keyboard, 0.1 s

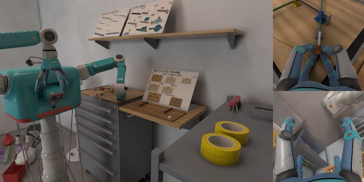R -373 162 757, 0 100 0, 59 0 81, 126, tips 0 -73 123, 72 0 123, 0 72 123, -72 0 123. L -128 392 1394, -4 57 82, 69 -58 43, 16, tips 0 16 123, 16 0 123, 0 -14 121, -14 0 123. Base. Camera 431, 0 24 97, 100 0 0

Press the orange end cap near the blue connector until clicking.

L> r3 s3 z6 middle 0 -2 1
